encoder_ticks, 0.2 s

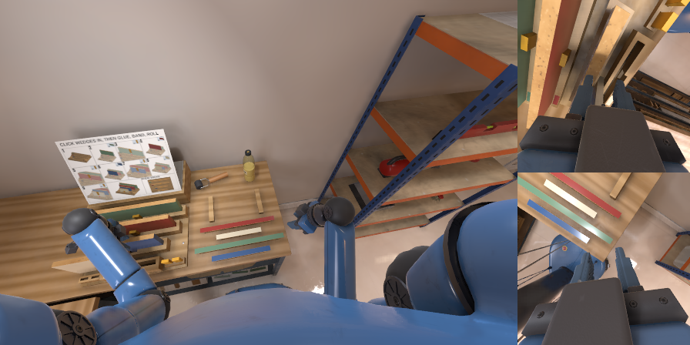R joints 9 -19 143 21 -107 -45, 346 -179 254, 30 30 -91, 71 -71 0, 36. L joints 39 7 104 0 -111 -111, 386 463 167, 1 1 -100, -95 -30 -1, 33. Torso joints 814. Base. Camera 103 -10 918, 58 -9 -81, -15 -99 0
2149,1830,3673,2288,830,1541,36,2489,2126,3236,2044,791,783,33,814,0,0,2048

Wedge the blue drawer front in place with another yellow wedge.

2149,1830,3673,2287,830,1542,36,2469,2067,3304,2047,775,986,29,814,0,0,2048
